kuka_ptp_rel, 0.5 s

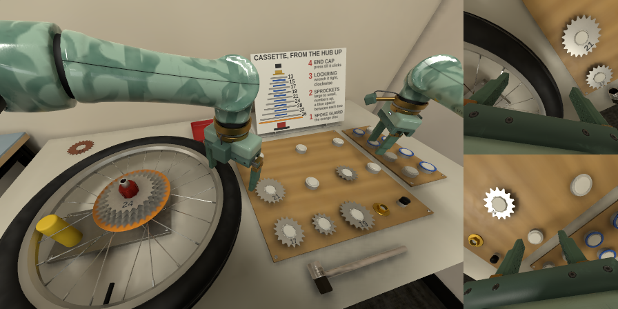R joints 86 74 -62 74 125 -122 -21, 501 -574 91, 1 2 -100, 87 -49 0, 60. L joints 128 -5 -107 82 143 -91 58, 467 -87 126, 0 1 -100, -76 -65 -1, 107. Torso joints 209. Base. Head -14 43. Camera 205 -21 441, 71 -18 -68, -25 -97 0

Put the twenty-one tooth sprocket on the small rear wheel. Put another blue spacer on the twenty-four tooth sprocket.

R: PTP_REL {A1 1.14, A2 -4.62, A3 2.92, A4 -18.64, A5 -6.00, A6 0.32, A7 -15.14}
R: GRIP(62.6)
L: PTP_REL {A1 0.09, A2 -0.30, A3 -0.06, A4 -0.04, A5 -0.25, A6 0.05, A7 0.27}
